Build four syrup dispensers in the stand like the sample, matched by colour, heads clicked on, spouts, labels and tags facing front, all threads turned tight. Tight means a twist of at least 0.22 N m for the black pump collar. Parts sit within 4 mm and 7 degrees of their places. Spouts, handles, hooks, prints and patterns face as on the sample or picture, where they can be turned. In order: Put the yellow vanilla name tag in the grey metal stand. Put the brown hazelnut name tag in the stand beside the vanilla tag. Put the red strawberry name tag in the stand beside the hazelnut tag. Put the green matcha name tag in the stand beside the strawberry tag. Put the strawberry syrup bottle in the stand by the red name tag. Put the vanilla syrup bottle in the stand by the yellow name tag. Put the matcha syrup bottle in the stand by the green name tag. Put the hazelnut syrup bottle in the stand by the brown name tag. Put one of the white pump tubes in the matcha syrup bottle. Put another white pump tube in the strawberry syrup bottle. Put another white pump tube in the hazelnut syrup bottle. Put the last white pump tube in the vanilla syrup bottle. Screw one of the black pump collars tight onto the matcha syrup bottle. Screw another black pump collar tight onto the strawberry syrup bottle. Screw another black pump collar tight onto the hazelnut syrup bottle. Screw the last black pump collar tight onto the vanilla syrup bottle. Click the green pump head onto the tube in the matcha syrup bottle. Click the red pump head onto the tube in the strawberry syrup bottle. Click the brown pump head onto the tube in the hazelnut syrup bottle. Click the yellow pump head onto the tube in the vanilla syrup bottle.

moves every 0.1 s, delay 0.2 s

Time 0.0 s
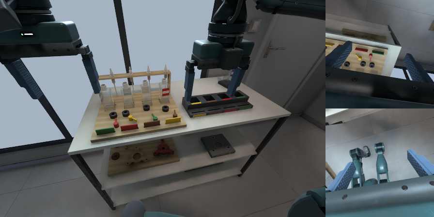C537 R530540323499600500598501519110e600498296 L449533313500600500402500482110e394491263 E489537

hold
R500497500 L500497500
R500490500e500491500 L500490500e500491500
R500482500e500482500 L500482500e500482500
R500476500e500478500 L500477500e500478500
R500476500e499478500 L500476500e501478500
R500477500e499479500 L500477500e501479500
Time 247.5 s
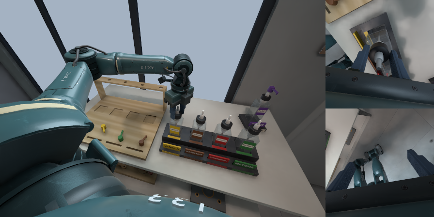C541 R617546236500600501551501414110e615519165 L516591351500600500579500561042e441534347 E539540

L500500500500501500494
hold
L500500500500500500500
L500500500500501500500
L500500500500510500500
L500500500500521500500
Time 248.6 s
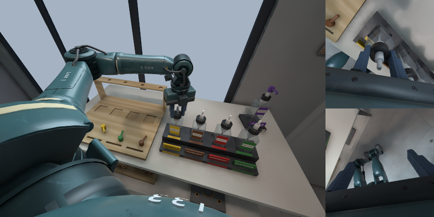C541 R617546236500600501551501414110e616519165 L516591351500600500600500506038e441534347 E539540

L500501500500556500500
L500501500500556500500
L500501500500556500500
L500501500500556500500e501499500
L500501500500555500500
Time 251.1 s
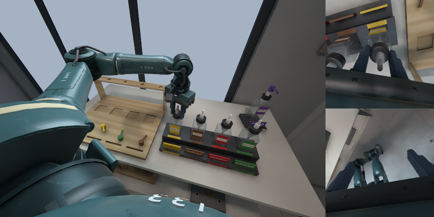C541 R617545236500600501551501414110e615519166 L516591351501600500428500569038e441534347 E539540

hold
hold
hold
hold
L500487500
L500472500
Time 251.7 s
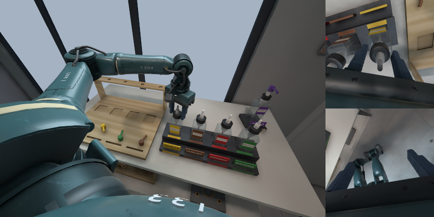C541 R617545236500600501551501414110e615519165 L516591351501600500428500570050e441534347 E539540

L499462500
L496460500500499500500
L485471499500496501500
L472488498500493501500
L458506497500489500500
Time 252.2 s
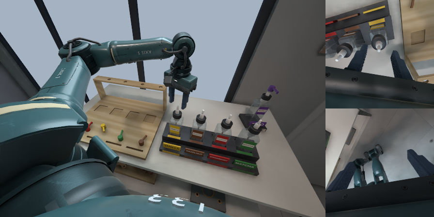C541 R617545236500600501551501414110e615519166 L513574351500600500426500568050e438529346 E539540

L448520496500485500492
L444529495500483500500
L445533495500482500500
L446535495499482500500
L447536495499482500500
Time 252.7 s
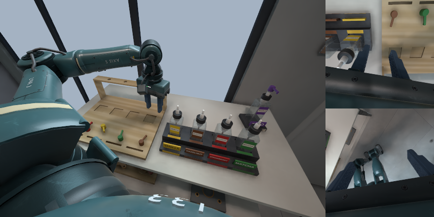C541 R617545236500600501551501414110e616519165 L486584349501600501410500544042e412535333 E539540

L447537496500482500500
L448537496500482501500e467505457
Re501502501 L451539496500483501500e474504461
L457540496500485500500
L472534498500490500500
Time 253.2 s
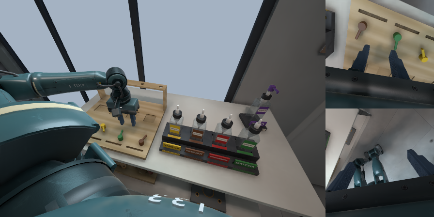C541 R617545236500600501551501414110e616519166 L455607346501600500400501509042e392538311 E539540

L486527498
L495515499
hold
hold
hold
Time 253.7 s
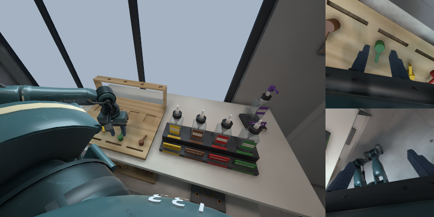C541 R617545236500600501551501414110e616519166 L449617346500600500400500503042e390537306 E539540

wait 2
L501509501
L501519501
L500520500
L500516500
L500509500
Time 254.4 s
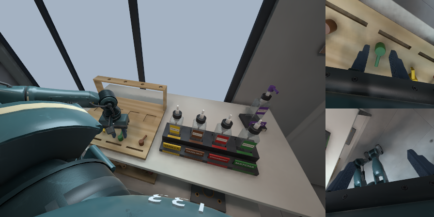C541 R617545236500600501551501414110e616519166 L449623346500600500400500503042e391537309 E539540

hold
hold
L500499500500500500460
L500499500500500500460
L500500500501500500460
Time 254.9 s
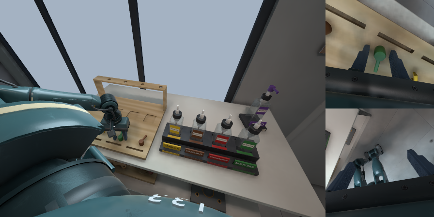C541 R617545236500600501551501414110e616519166 L449625346500600500400500503040e392537310 E539540

hold
hold
hold
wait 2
L501487500499499500500
L503471500499496500500e495503489
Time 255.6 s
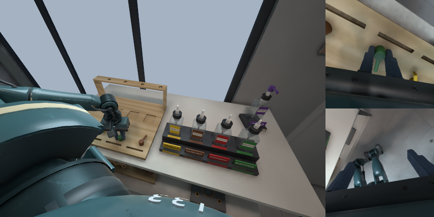C541 R617545236500600501551501414110e616519166 L449625346500600501400500503023e392537310 E539540

L511456499500488500500
L521448498500479500500
L533449496500471500500
L544455495500466500500
L552464495500464500500
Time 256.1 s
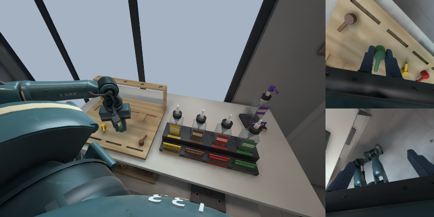C541 R617545236500600501551501414110e616519166 L458602345501600501404501473023e392538310 E539540

L558471494500463500500
L561478494500463500500
L562482494500464499500e554489544
L562483493500464499500e556486538
Re499498499 L562483493500463499500
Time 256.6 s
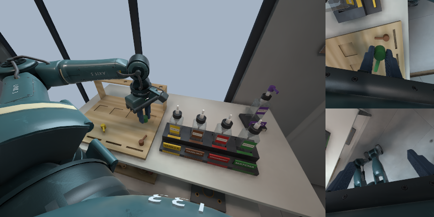C541 R617545236500600501551500414110e616519166 L493586341500600500448500415023e415534335 E539540

L562483493500463499500
L562484493500464499500
L562484493500464500500
L563483494500463500500
L562484493500463499500
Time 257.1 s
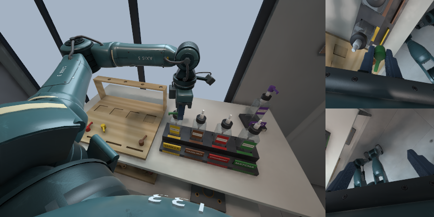C541 R617545236500600501551501414110e616519165 L524578338499600500508500400023e450526348 E539540

L562484493501464499500
L562483494501464499500
L562484494501464499500
L562487494500464499500
L563490494500464499500
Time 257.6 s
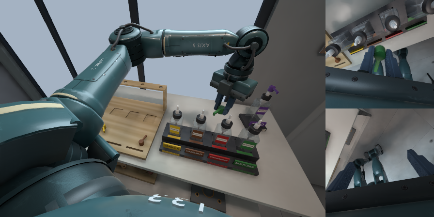C541 R617545236500600501551500414110e615519166 L558569334500600500570500428023e484520343 E539540

L560499494501469500500
L554508495501476500500
L535517498501486499500
L516522500501495499500
L505515502
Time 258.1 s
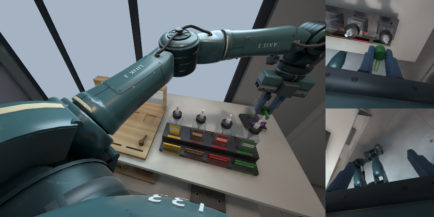C541 R617546236500600501551501414110e615519166 L587570331500600500596500471023e512521327 E539540

hold
L500501501500500500500
hold
hold
L500505500
L500510500
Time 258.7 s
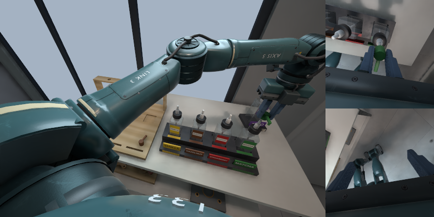C541 R617545236500600501551501414110e616519166 L589574331500600500596500471023e513523326 E539540

L500512500
L499511500
L499511500
L500514500
L500516500
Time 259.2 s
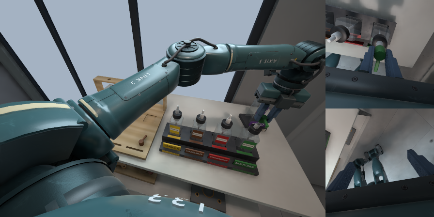C541 R617545236500600501551501414110e616519166 L588578331501600500596500472023e513525327 E539540

L500519500
L500517500
hold
hold
L500507500
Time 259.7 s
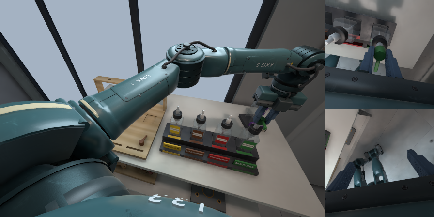C541 R617545236500600501551501414110e616519166 L589580332501600501596499472023e514526327 E539540

L500498500
L500497500
hold
L499497499
hold
L500499500
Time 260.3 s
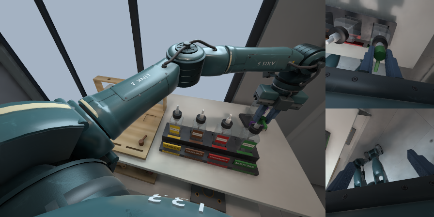C541 R617545236500600501551501414110e616519166 L588579331500600500596500471023e513525327 E539540

hold
L500501500
L500502500
L500503500500500500513
hold
hold
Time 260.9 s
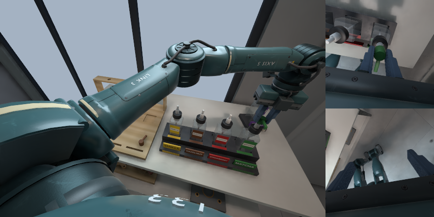C541 R617545236500600501551501414110e615519165 L588579331500600500596500471023e513526327 E539540

hold
hold
hold
L500487500
L496475501
L482475502
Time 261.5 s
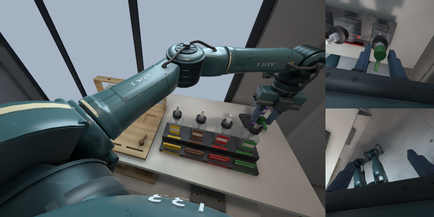C541 R617545236500600501551501414110e615519165 L588578331500600500596500472036e513525327 E539540

L466483505
L451492509
L441501510499499500500
L436507510e437498529
L435509510500499501500
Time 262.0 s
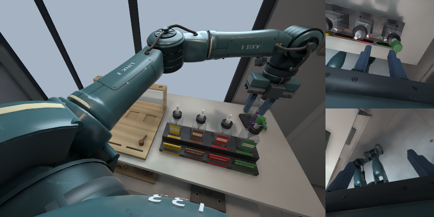C541 R617545236500600501551501414110e615519165 L568570334501600500596499472036e493520340 E539540

L435510510500499501500
L435512510499499501506
L435512510499499501500
L435512510500499501500
L435511510500499500500
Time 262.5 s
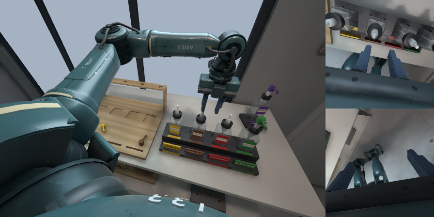C541 R617545236500600501551501414110e616519166 L536575339501600500596499474042e457522348 E539540

L435511510
L435512510500499501500
L436512510500498501500
L435512511
L436511510499499501500
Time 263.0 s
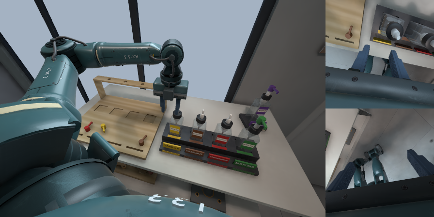C541 R617545236500600501551501414110e615519166 L497581345501600500597499476042e421530339 E539540

L436511510
L436511511500499501500
L436510510e464516453
L436510510500499501500e469517454
L437511510500498500500e476515456
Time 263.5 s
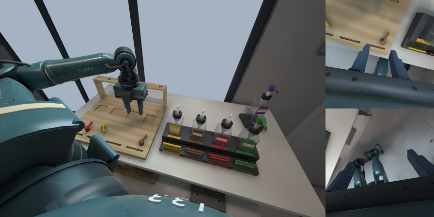C541 R617545236500600501551501414110e616519166 L465587351501600500597499478042e395539316 E539540

L436511511e482511460
L436512511e485508462
L437514510500499501500e490505470
L439520510e493503476
L442526510501499501500e495503480
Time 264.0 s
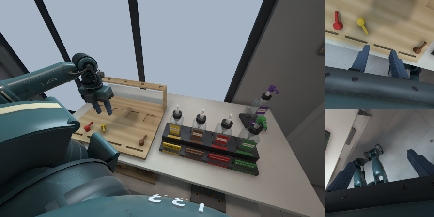C541 R617545236500600501551501414110e616519166 L430593356501600500598499480042e386545294 E539540

L451535508e498504489
L462542506500499500500e499503494
L477539505e501504502
L491530503e501503503
L499516501501500501500
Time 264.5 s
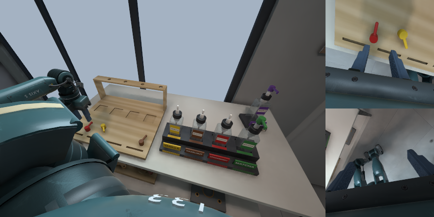C541 R617545236500600501551501414110e616519166 L402613361501600499598499482042e384547289 E539540

hold
hold
hold
L501509500500501500500
L501519500500503500500
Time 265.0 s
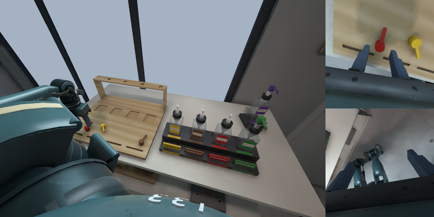C541 R617545236500600501551501414110e616518166 L402617361500600500598500482042e384547289 E539540

L500520501
L500516501
L500509500
hold
hold
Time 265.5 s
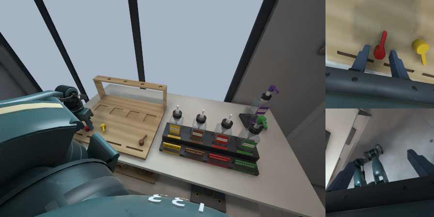C541 R617545236500600501551501414110e616518166 L402625361500600500598500479042e385547291 E539540

L500499500500500500460
L500500500500500500460
L500500500500500500463
Le500504497
hold
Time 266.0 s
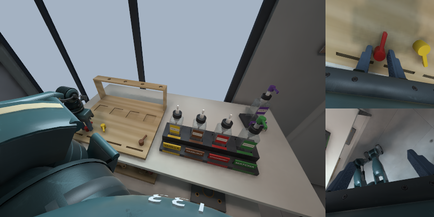C541 R617545236500600501551501414110e616518166 L402625361500600500598500479024e385547291 E539540

hold
hold
hold
L503487499
L508474499500503500500
L521466497500510500500
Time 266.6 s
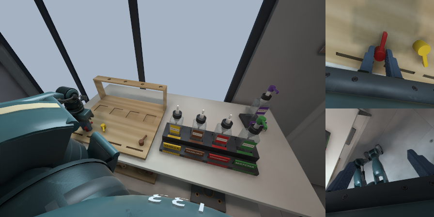C541 R617545236500600501551501414110e616519165 L403623361500600500598500479023e385548290 E539540

L536462495500517500500e500497501
L547465493500526500500e502498508
L553470493499532500500e503495515
L556475492499534500500e506496522
L558477492500535500500
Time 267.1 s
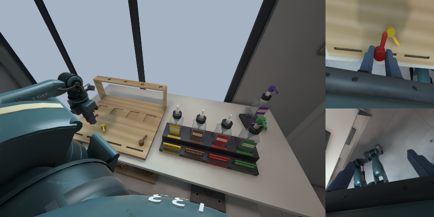C541 R617545236500600501551501414110e616519166 L420606359500600501586501449023e385545293 E539540

L559479492500534499500
L559480492499534499500
L558480492499534500500
L558479492500534500500
L558479492500534499500
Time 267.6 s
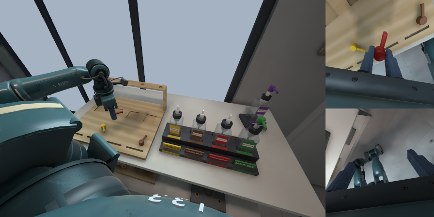C541 R617545236500600501551501414110e616519165 L455593353500600500531500405023e393541312 E539540

L558480492500535499500
L558480492500534500500
L559479492499534500500e546479538
L559479492499534499500e549477533
L558479492500534499500e552480528
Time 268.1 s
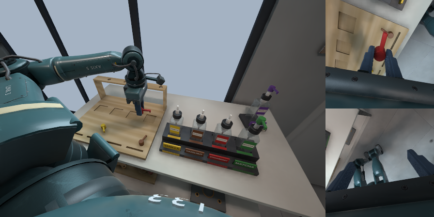C541 R617545236500600501551501414110e616519166 L484583349500600500472500404023e414532335 E539540

L558480492500534500500e555483524
L558480492500534500500e556482518
L559480492500535499500
L559479492500535499500
L559480492500534499500
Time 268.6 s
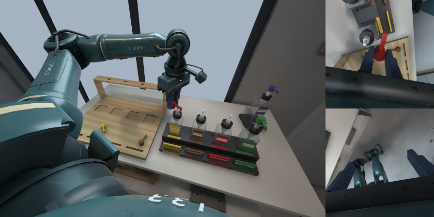C541 R617545236500600501551500414110e615519166 L516571345499600500419499441023e445521346 E539540

L558482492500534500500
L560487491500535500500
L559495491501533499500
L552510493501526499500
L541523495500519499500
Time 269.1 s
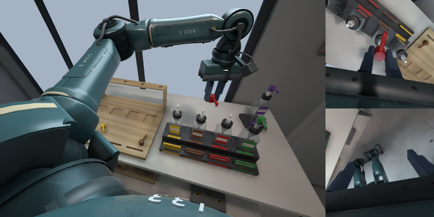C541 R617545236500600501551501414110e615518166 L549562340499600500400499504023e478517344 E539540

L524528498500511499500e521510495
L509526500
L501515501
L499505501500500500500
hold
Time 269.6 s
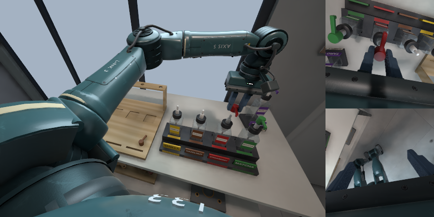C541 R617545236500600501551501414110e616519166 L564573338500600500404500528023e489522342 E539540

hold
L500505499500501500500
L500511499
L500512500500501500500
L500511500
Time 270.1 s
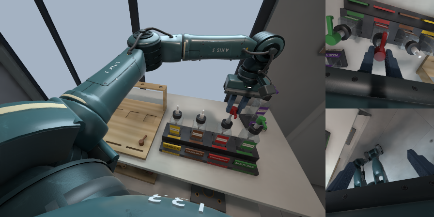C541 R617545236500600501551501414110e616519166 L564575338500600500404500529023e489523342 E539540

L500511500
L500514500
L500517500
L499520500
L499518500
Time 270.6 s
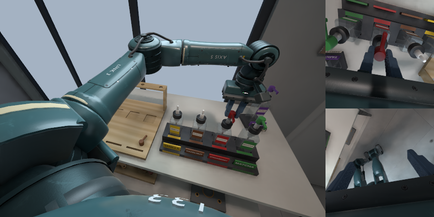C541 R617545236500600501551501414110e616519166 L565579338501600501404501530023e489525343 E539540

hold
hold
L500506500
L500498500
L500497500
hold
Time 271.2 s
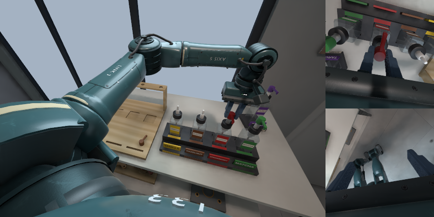C541 R617546236500600501551501414110e616519166 L565580338501600500404501530023e489525343 E539540

L499497499
hold
L500499500
hold
L500501500
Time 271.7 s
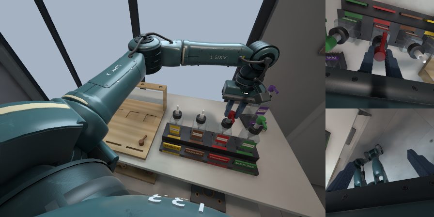C541 R617545236500600501551501414110e616519166 L564579338500600500404500530023e489525343 E539540

L500503500
L500503500500500500513
hold
hold
hold
hold
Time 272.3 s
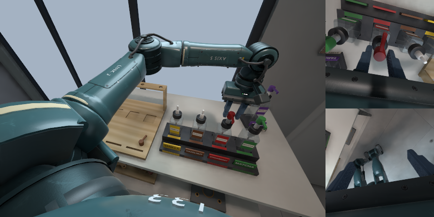C541 R617545236500600501551501414110e616519166 L564580338500600500404500530036e489525343 E539540

hold
L500488500
L498476500
L491472500
L480477501500501500500
L464491501500502500500
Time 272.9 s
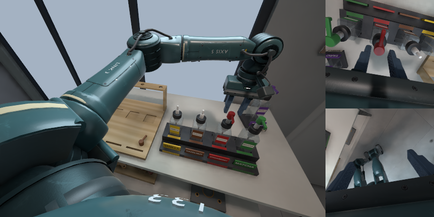C541 R617545236500600501551501414110e615519166 L563572338500600500404500530036e487522343 E539540

L450505501500503500500
L443516501500503500500
L442522501500503501506e443511508
L442526501500504501500e443512503
L442528501499504501500e443513498
